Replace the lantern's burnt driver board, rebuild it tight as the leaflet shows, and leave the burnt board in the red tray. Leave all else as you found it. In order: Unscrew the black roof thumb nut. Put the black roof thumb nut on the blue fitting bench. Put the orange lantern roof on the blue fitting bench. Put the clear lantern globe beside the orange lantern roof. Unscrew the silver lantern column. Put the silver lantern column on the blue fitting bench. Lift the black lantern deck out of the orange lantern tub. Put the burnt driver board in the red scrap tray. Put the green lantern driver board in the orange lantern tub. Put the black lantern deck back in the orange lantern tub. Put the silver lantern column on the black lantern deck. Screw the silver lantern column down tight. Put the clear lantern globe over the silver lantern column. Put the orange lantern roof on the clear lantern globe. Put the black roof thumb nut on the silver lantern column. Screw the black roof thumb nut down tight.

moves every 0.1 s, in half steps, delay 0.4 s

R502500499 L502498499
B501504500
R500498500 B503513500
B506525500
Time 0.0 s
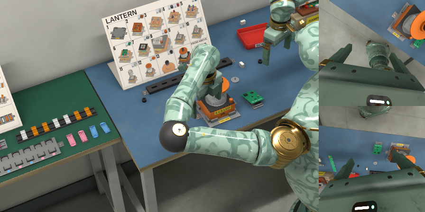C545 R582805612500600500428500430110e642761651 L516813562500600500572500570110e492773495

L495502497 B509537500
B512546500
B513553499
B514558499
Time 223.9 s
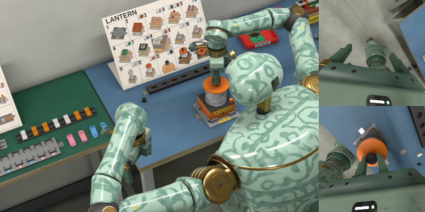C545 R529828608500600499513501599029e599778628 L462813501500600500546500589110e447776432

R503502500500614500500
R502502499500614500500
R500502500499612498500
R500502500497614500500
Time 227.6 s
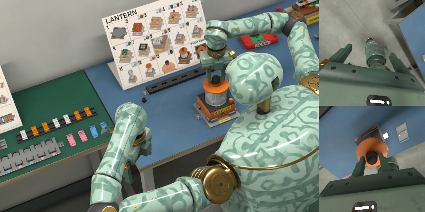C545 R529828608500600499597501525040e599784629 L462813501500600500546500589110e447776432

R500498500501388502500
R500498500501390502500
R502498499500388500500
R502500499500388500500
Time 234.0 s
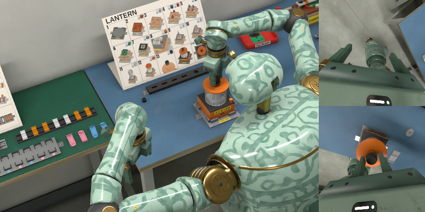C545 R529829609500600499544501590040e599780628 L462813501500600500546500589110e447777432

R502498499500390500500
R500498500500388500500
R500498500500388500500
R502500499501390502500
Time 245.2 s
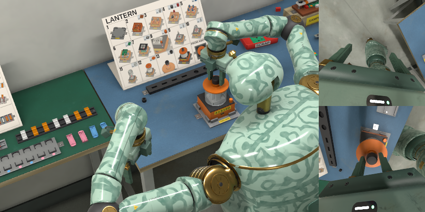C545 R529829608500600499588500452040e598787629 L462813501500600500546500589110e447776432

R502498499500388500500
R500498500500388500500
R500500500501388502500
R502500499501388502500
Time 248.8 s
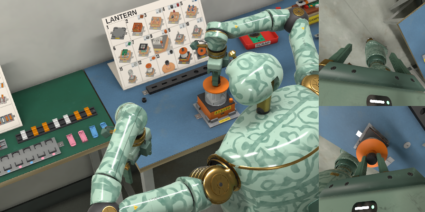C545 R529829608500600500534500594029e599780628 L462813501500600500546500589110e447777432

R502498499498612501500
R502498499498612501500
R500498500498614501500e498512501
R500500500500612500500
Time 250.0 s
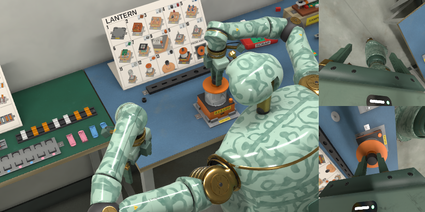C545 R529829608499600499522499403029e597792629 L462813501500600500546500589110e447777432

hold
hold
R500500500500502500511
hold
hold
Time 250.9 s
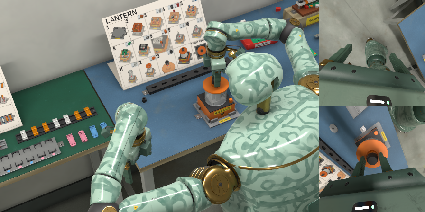C545 R529830609500600499510499400039e597792629 L462813501500600500546500589110e447777432

R511426491
R530426477500500500526
R554436458
R561454455502500499512
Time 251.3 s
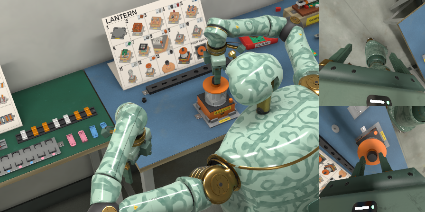C545 R529824608500600499510499400039e596790629 L462813501500600500546500589110e447777432

R551468461
R532482475
R515492490
hold
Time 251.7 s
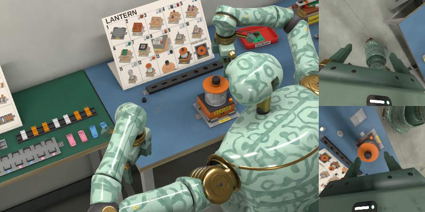C545 R537809602499600500510500400079e599781628 L462813501500600500546500589110e447777432

hold
hold
hold
hold
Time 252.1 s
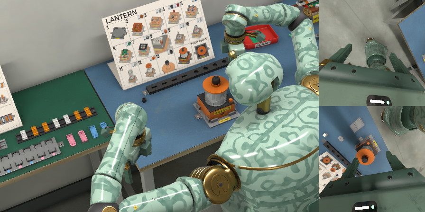C545 R543805598500600500510500400080e603779628 L462813501500600500546500589110e447777432

hold
hold
hold
hold
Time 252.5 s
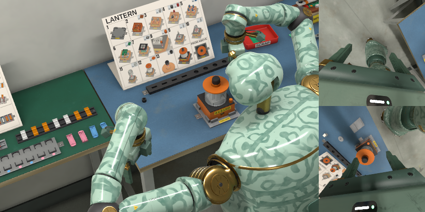C545 R543806598500600500510500400080e603779628 L462813501500600500546500589110e447777432

hold
hold
hold
hold
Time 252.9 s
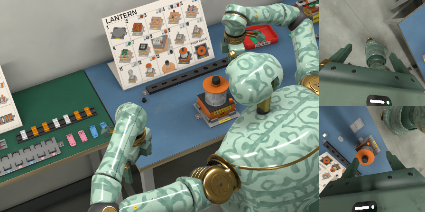C545 R543806598500600500510500400080e603779628 L462813501500600500546500589110e447777432

done
